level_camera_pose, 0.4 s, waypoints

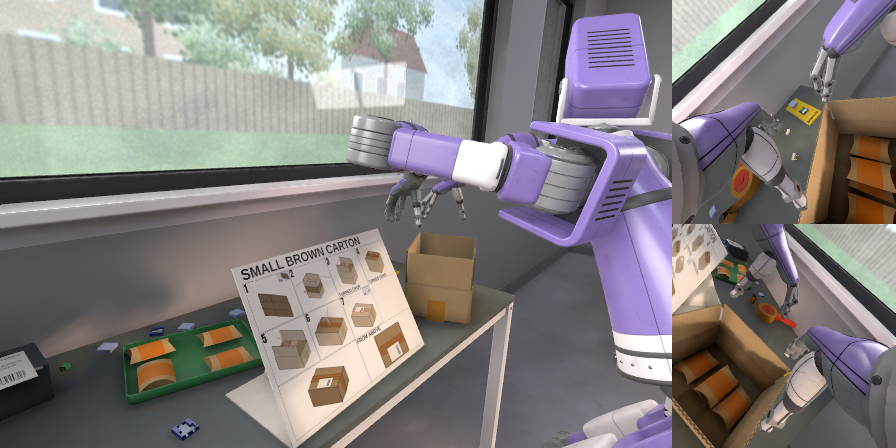R 344 227 1152, 0 100 -3, -100 0 7, 96, tips 15 -12 123, 21 106 124, 4 106 126, -13 107 121. L 209 222 1059, 4 100 -3, 38 -5 -92, 96, tips 15 13 123, 21 -106 124, 4 -107 125, -13 -107 122. Base. Camera 477, 0 22 98, 100 -2 0
R586557538500600497400500507096t500500500i500500500m500500500r500500500 L552556515504600497538495408096t500500500i500500500m500500500r500500500 B500500500

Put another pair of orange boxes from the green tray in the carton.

R585557531500600499400500505096r500499500 L538553515500600500498500400096
